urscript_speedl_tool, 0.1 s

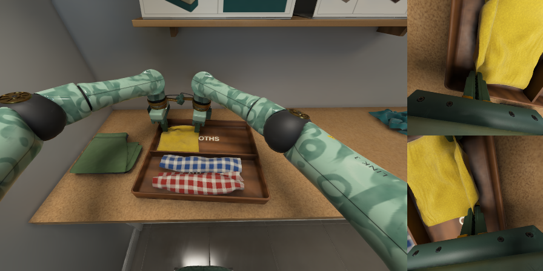R -30 415 444, -15 99 2, 5 -2 100, 3. L -171 413 448, 0 100 1, -4 1 -100, 3. Base. Head 0 46. Camera 1266, 0 72 70, 100 0 0

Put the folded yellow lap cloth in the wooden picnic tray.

speedl(in_tool([0.001, 0.016, 0.006, -0.08, 0.00, -0.01]), a=5) # right
rq_move(247) # right
speedl(in_tool([-0.003, -0.014, 0.020, 0.07, 0.00, 0.00]), a=5) # left
rq_move(247) # left
set_base([0.000, 0.000, 0.00])
set_head([0.00, 0.00])
